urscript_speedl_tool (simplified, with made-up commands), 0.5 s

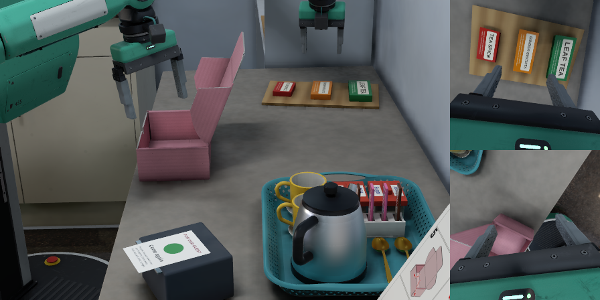R -138 448 1238, 14 99 0, -80 12 -59, 100. L 231 518 1793, 5 97 26, 99 0 -17, 77. Base. Camera 1460, -1 41 91, 100 3 0

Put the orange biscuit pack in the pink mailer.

right: speedl(in_tool([0.000, -0.001, 0.000, 0.00, 0.00, 0.00]), a=5)
right: rq_move(22)
left: speedl(in_tool([-0.018, 0.006, 0.147, 0.00, 0.00, 0.02]), a=5)
left: rq_move(77)
set_base([0.000, 0.000, 0.000])
